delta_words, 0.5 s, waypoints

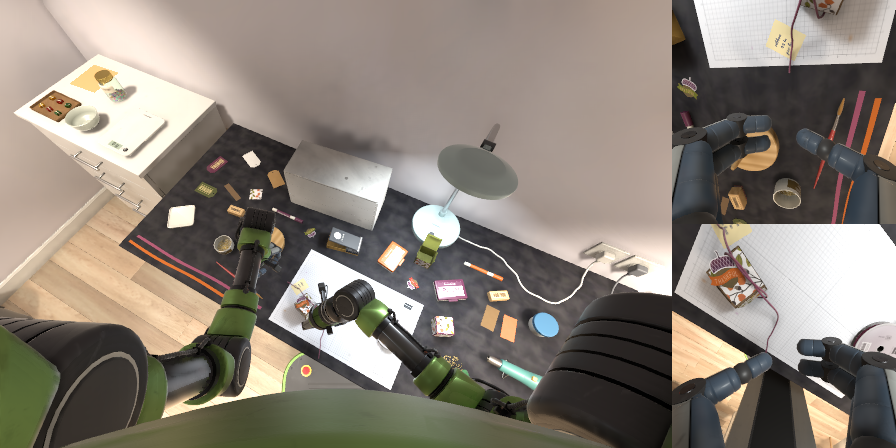R -24 902 159, 2 100 3, 97 -2 25, 24, tips 0 -20 129, 12 21 131, -12 21 131. L -216 919 335, 10 99 11, -56 15 -81, 24, tips 0 21 129, 12 -20 130, -12 -20 130. Base. Head 0 62. Camera 1015, 0 88 47, 100 0 0

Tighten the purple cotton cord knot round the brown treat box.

R left 17 down 33 near 16 tipnear 2 cw 25 tipright 3 close 8t500505500i500494500m500494500 L right 44 down 15 near 19 tipaway 3 ccw 7 tipleft 1 close 6t500498501i500502500m500502500 B500500500
